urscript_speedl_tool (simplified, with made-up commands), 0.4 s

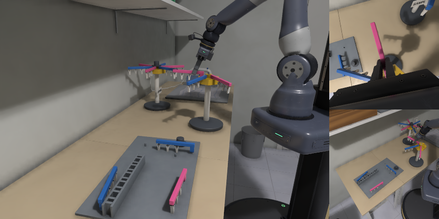R 143 165 1078, -36 92 11, 22 -3 98, 11. Base. Camera 1178, 0 31 95, 100 0 0

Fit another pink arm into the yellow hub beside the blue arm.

speedl(in_tool([-0.010, 0.000, 0.023, 0.00, 0.00, 0.00]), a=5)
rq_move(255)
set_base([0.000, 0.000, 0.000])
